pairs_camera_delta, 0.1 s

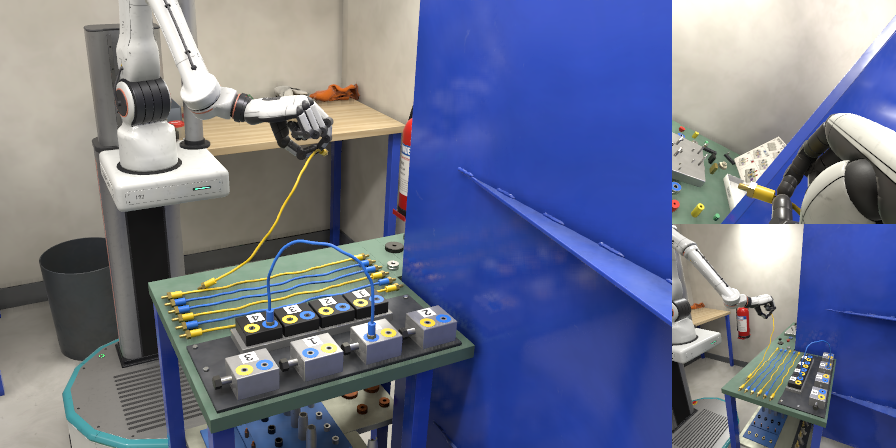R -34 -166 1558, 59 77 26, 81 -54 -24, 0, tips 26 55 155, 26 74 158, 10 64 89, -15 61 79, -31 60 72. Base. Camera 787, 2 -91 -41

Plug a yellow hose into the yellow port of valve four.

position x=-26 y=-6 z=-43 rotation rx=-8.7 ry=-0.7 rz=+0.0 thumb thumb_x=+3 thumb_y=+26 thumb_z=-16 index index_x=+6 index_y=-25 index_z=-18 middle middle_x=+0 middle_y=+0 middle_z=+0 ring ring_x=+0 ring_y=+0 ring_z=+0 little little_x=+1 little_y=+0 little_z=+1 | base forward=+0 left=+0 turn_left=+0.0
